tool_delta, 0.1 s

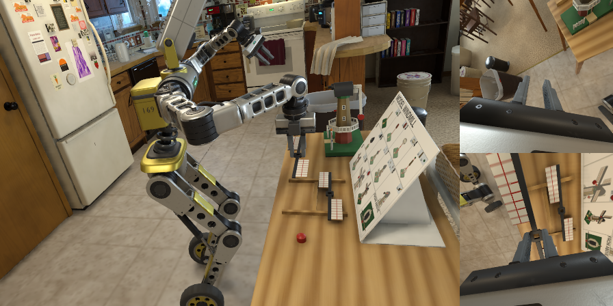R 137 461 888, 0 100 0, 96 0 -27, 23. L 137 300 1552, 65 76 0, -63 53 -56, 28. Base. Camera 624, -7 43 90, 99 16 0

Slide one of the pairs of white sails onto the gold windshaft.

R500500516500500500489 L494509512500500500500 B500500500
